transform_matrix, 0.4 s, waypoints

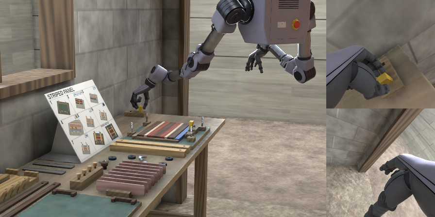R 480 -339 237, 0 0 -100, 100 0 0, 96, tips 15 -12 123, 26 105 124, 5 106 125, -16 106 122, -40 102 103. L 664 322 54, 0 0 -100, -73 -68 0, 26, tips 15 -26 124, 22 -67 125, 5 -68 125, -11 -40 66, -27 -38 60. Base. Camera -1678 1656 597, 83 -52 -20, -53 -85 1
right matrix: 0.000 1.000 0.000 0.480 1.000 0.000 0.000 -0.339 0.000 0.000 -1.000 0.237; gripper: 0.096; thumb: 0.015 -0.012 0.123; index: 0.026 0.105 0.124; middle: 0.005 0.106 0.125; ring: -0.016 0.106 0.122; little: -0.040 0.102 0.103
left matrix: 0.680 -0.734 0.002 0.664 -0.734 -0.680 -0.001 0.322 0.002 -0.001 -1.000 0.054; gripper: 0.026; thumb: 0.015 -0.026 0.124; index: 0.022 -0.067 0.125; middle: 0.005 -0.068 0.125; ring: -0.011 -0.040 0.066; little: -0.027 -0.038 0.060
base: 0.000 0.000 0.000

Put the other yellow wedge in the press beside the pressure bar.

left matrix: 0.680 -0.733 0.002 0.664 -0.733 -0.680 -0.001 0.322 0.002 -0.001 -1.000 0.054; gripper: 0.015; thumb: 0.015 -0.033 0.124; index: 0.022 -0.061 0.125; middle: 0.005 -0.062 0.125; little: -0.027 -0.038 0.059
